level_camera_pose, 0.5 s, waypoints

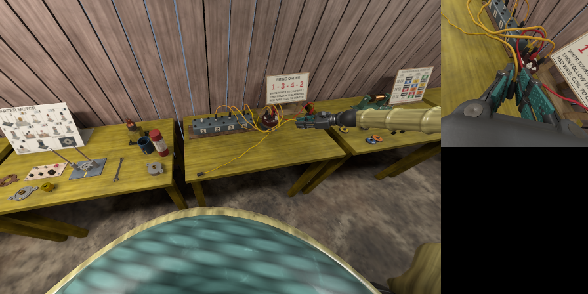R 472 579 674, -69 54 48, 45 -21 87, 16. Base. Camera 1548, 0 77 64, 100 0 0
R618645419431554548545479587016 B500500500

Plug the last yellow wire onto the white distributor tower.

R610642432428524565565488575000
